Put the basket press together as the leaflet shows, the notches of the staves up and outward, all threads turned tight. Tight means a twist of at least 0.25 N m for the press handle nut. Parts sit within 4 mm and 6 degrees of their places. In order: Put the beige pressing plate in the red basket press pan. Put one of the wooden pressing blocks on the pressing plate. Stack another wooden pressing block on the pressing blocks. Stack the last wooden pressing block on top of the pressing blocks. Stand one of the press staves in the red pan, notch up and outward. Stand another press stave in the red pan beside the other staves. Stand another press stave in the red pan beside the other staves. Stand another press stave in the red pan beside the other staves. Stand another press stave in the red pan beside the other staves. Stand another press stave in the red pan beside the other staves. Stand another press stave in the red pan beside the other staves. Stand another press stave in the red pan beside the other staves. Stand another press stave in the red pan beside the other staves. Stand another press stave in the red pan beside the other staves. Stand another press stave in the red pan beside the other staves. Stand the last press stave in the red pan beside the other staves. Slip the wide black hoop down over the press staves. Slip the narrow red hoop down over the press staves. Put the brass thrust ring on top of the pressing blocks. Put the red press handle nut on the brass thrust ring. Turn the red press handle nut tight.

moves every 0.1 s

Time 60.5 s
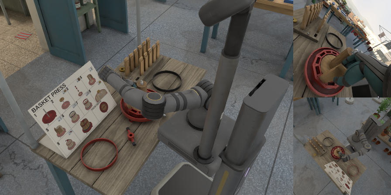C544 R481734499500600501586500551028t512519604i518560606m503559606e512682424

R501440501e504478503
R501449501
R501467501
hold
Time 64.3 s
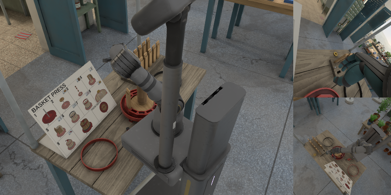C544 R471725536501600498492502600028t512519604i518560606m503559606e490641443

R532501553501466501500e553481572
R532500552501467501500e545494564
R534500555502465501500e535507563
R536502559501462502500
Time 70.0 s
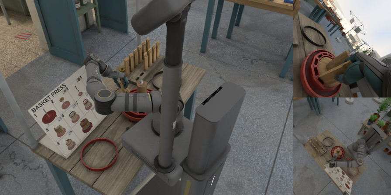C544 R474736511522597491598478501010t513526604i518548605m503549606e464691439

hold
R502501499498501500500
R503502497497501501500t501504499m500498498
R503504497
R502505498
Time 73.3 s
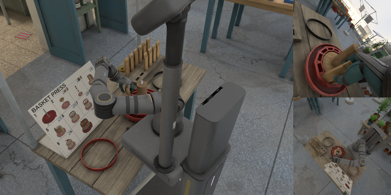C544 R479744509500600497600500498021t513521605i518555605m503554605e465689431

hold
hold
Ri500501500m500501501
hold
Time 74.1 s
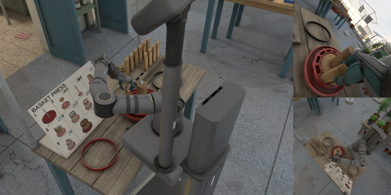C544 R479737509500600498600500498027t513519605i518559605m503559605e465687431

R500439500e504477497
R501443500e504479498
R501458501e502487502
R501475501e501493502
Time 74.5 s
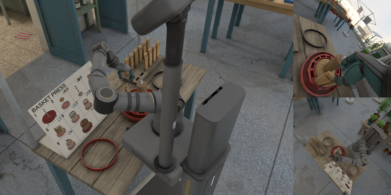C544 R479720509500600500600500498027t513519605i518559605m503559605e466680430

Re501496500
hold
hold
hold
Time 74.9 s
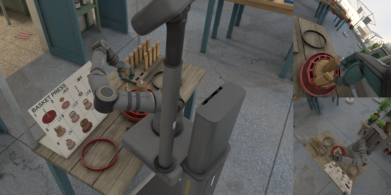C544 R479718509500600500600500498027t513519605i518559605m503559605e466679430

B500499500
B501493500
B502482500
B503469500
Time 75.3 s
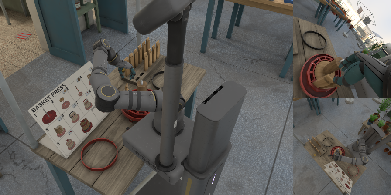C544 R481718512500600500600500499027t513519605i518559605m503559605e468679432

B504456499
B506445499
B507437499
B507433499
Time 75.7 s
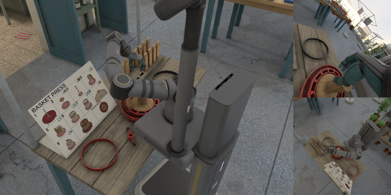C544 R495718530500600500600500498027t513519605i518559605m503559605e480679449

B507431499
B507431499
B507434499
R500500501 B507441499
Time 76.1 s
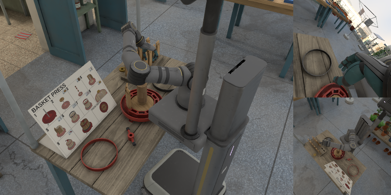C544 R510718549500600500600500498027t513519605i518559605m503559605e497679470

B506450499
B504462500
B502474500
B501488500
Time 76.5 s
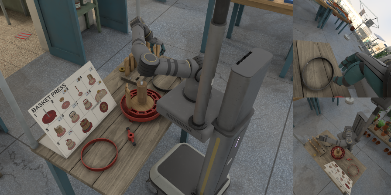C544 R520718563500600499600500498027t513519605i518559605m503559605e507679484

hold
hold
hold
hold
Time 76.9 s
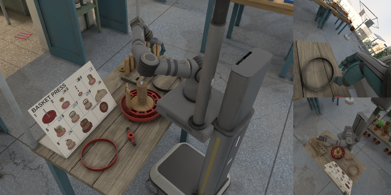C544 R520718563500600500600500498027t513519605i518559605m503559605e507679484

hold
hold
R493501503500487500500
R485503505500474500500
R475505508500459500500
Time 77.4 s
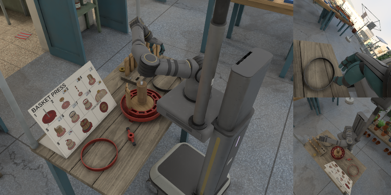C544 R519718564500600500600500503028t513519605i518559605m503559605e508679483

R470506509500450500500
R467507510500445500500e512492469
R466507510500443500500e513489472
R465507510500443500500e514485476
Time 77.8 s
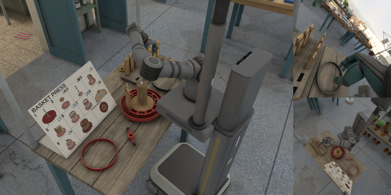C544 R508721567500600499580500560028t513519605i518559605m503559605e511676474

R465506510500443501500
R466506510500443501500
R467506511501443501500
R467507511501443501500
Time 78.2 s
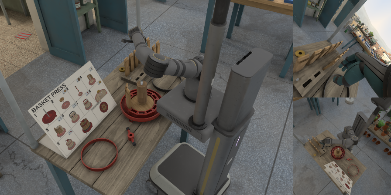C544 R497723569501600499529501596028t513519605i518559605m503559605e516667470

R466508511500443501500
R467508511500443500500
R467508511500443500500
R466507511500442501500e542448581
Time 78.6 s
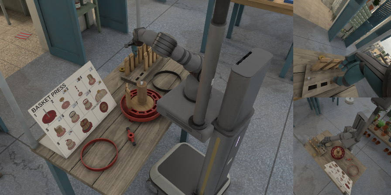C544 R487726572502600499468502595028t513519605i518559605m503559605e525648483

R466506511500443502500e537466582
R469513511500449503500
R474525509501458503500t500501500
R483540506500473503500
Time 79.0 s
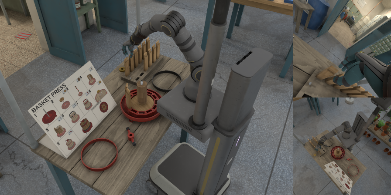C544 R478730575502600500425502566028t513519605i518559605m503559605e533640507

R491550504500486502500
R497549502
R500542501
R501527501
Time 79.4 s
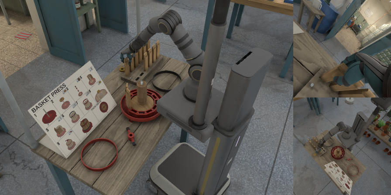C544 R474744576500600500414500552027t513520605i518559605m503559605e531646518

hold
hold
hold
R500500500
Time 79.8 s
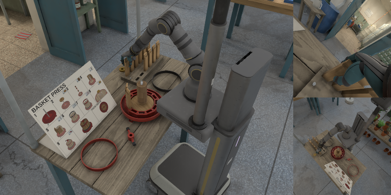C544 R474750576500600500414500551027t513520605i518559605m503559605e530647520

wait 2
Rt500505500i500495500m500496500
hold
Rt500505500i500495500m500496500
Rt500504500i500494500m500496500
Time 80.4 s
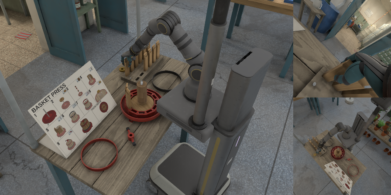C544 R474750576500600500414500551018t513524605i518555605m503556605e530647520

Rt500504500i500495500m500496500
Rt500505500i500494500m500496500
Rt500505500i500494500m500495500
Rt500500499i500499499m500495500
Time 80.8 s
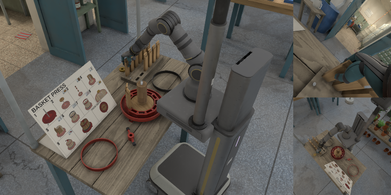C544 R474750576500600500414500551011t513527605i518550606m503551605e530647520

Rt500504499i499497499m501500500
Rt500507498i499496498
R500493501
R500480501m500499499
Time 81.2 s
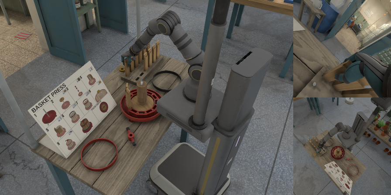C544 R474750576500600500414500551010t512528605i518549606m504552605e530647520

R500464499500497500500t501505499i500496499
R501452495500491501500
R502454488501480501500
R503468481501467502500e517487496
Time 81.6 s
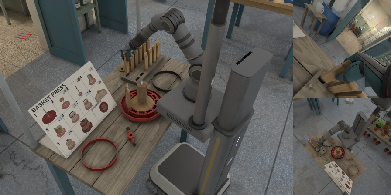C544 R474737575499600500411499545010t512528605i518549606m504551605e535642516

R503484475502456502500
R503494471502449503500
R502497470501446504500
R503498470500445505500
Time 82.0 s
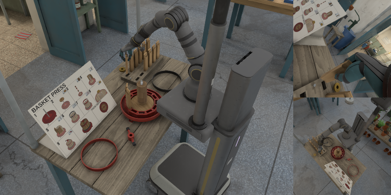C544 R475733566496600502400496496010t512528605i518549606m504551605e538641518

R503498470500445505500
R503498470499446504500
R503498470499446504500
R502499470498446504500e484519512
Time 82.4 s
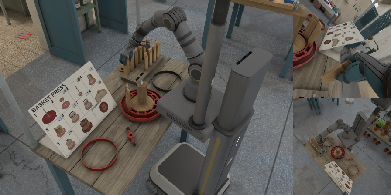C544 R476732557492600499416493446010t512528605i518549606m504551605e536644522

R503499470497446504500e481520510
R503499470497446503500
R502498470496446503500
R502498471496446502500
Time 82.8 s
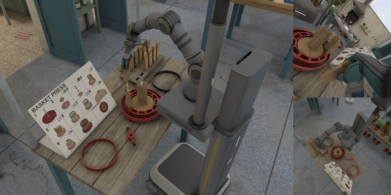C544 R476732546491599490468488406010t512528605i518549606m504551605e530650525

R502498471496447502500
R502498470496447501500
R501498470496447501500
R501498470496446500500
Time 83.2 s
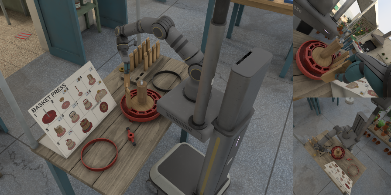C544 R477731538496599483519484403010t512528605i518549606m504551605e524657525

R501498470495446499500t502506499e484519492
R501498469496446498500e487518496
R501504473496454498500e490517499
R501513480498465499500e490516499
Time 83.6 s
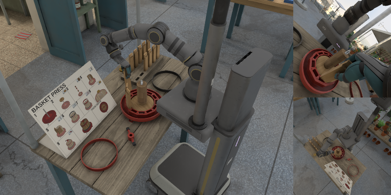C544 R478731527510597480574479436010t513528605i518550606m504551605e519663523

R501517489499479499500e492513500
R501513495499489500500
hold
hold
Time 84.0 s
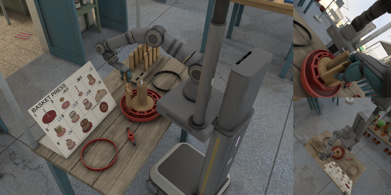C544 R478735524515597481584478451010t513528605i518550606m504551605e517666523

hold
hold
R500500497502502501500
R500502495503503501500
R499504494
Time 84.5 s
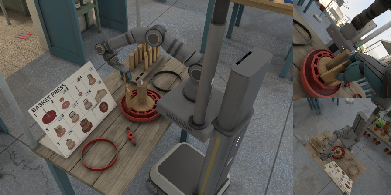C544 R478736523513598483584480450010t513528605i518550606m504551605e517665523

R500505497
R500505500
R500504503
R500503504
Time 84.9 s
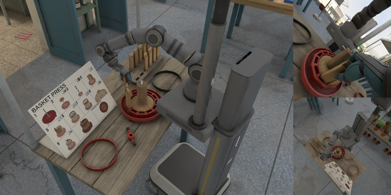C544 R478738523513598483584480449010t513528605i518550606m504551605e517666522

R499502505
R500502505
R500502504501500501500
R503503499505501504500
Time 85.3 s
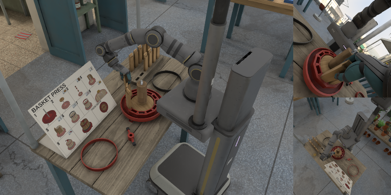C544 R477739524513598484584480449010t513528605i518550606m504551605e516667523

R507504492509501507500
R511506487512501510500
R512507485513500510500
R510508488511500508500
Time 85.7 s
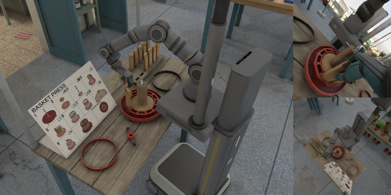C544 R480741520503600496584495447010t513528605i518550606m504551605e520658520

R506508492508500506500
R503507496t500506498
R502505499
hold
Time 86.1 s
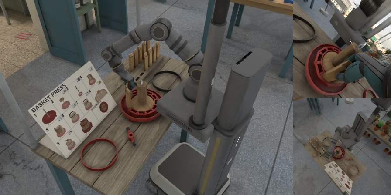C544 R481743519499600501585501447010t513528605i518550606m504551605e522654518

hold
hold
R500500501
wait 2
Rt500503499i500498499m500499500
Rt500499500i500500501m500499500
Ri500501500m500501500
Rt500499500i500502500m500502500
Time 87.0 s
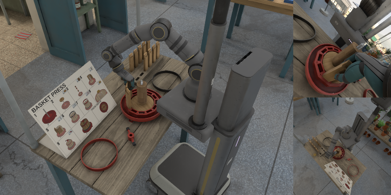C544 R481744519499600501585501447012t513527605i518551606m504552605e522654518

Rt500498500i500502499m500503500
Rt500497500i500503500m500504500
Rt500493500i500508500m500507500
Ri500507500m500505500
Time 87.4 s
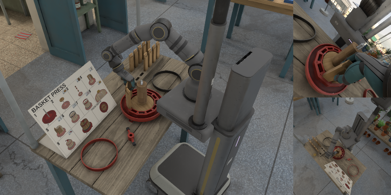C544 R481744519499600501585501447022t513522605i518556606m504557605e522654518

hold
Rt500499499i500501499
hold
hold
R501492501
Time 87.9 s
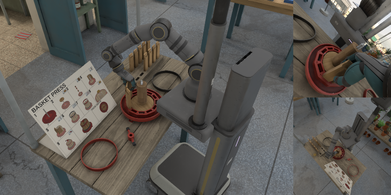C544 R481744519499600501585501447026t513520604i518558605m504559605e522654518

R501480501
R501463501t500499500i500501500m500501500
R501447500499500499500
R500446507499508499500
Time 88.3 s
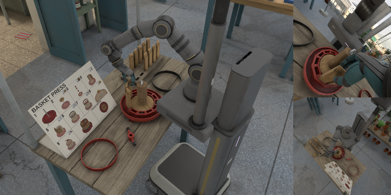C544 R481732519499600501585501447027t513520604i518559605m504560605e525651517

R500457518499523499500
R500475529499538500500
R501490538499548500500
R501498541499552500500e514498517
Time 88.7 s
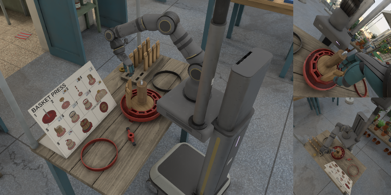C544 R481724527500600500558500418028t513519604i518559605m504560605e530647520

R501501542499554500500
R500502542500554500500
R501502542500555500500
R501503542500554500500
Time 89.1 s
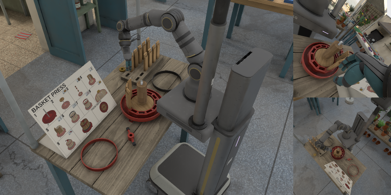C544 R481724540500600500502500400028t513519604i518559605m504560605e535647525

R501503542500554500500
R500502542500554500500
R500502542500554500500
R501502542500555500500
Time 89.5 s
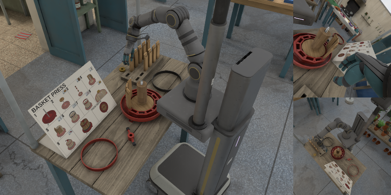C544 R481725554500600500445500416028t513519604i518559605m504560605e540644527

R501502542500555500500
R501502542501554500500
R501502542501554500500
R501503542501554500500
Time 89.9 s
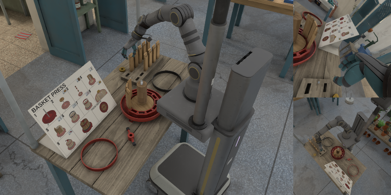C544 R481726567501600500407501462028t513519604i518559605m504560605e545641526

R501503542500554501500
R501503541500554501500e498495489
R500503541501554500500
R500510537501550500500t500502500m500499500
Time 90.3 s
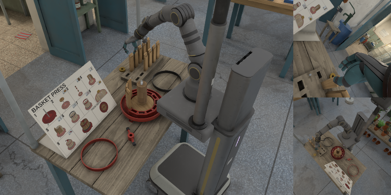C544 R481727580500600499402500521028t513519604i518559605m504560605e545639523

R500523531501541500500t500504500i500498500
R500538522501529500500t500501500i499500500
R500550512t500503500i500498500m500499500
R500551505t500498500i500500501
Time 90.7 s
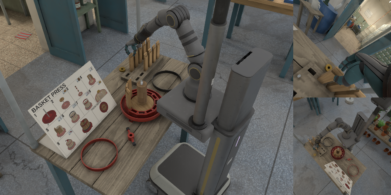C544 R481739587500600500414500551024t513522604i518558605m504559605e540643525

R500545501
R500532500i500501500
R500518500
hold
